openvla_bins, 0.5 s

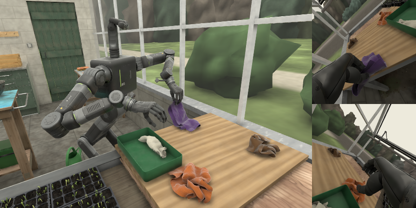R 16 81 860, 58 81 13, 75 -47 -46, 50, tips 15 14 124, 21 79 125, 4 79 126, -12 80 122, -27 81 109. L 141 -8 1309, 9 96 28, -58 -18 80, 0, tips 15 -38 125, 22 -52 126, 3 -50 126, -13 -47 122, -28 -49 110. Base. Camera 1379, -4 -93 -36

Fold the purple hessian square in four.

128 128 128 128 128 128 133 128 128 128 128 128 128 128 128 128 128 128 128 128 128 128 131 121 119 128 128 128 0 128 128 128 128 128 128 128 128 128 128 128 128 128 128 128 128 128 128
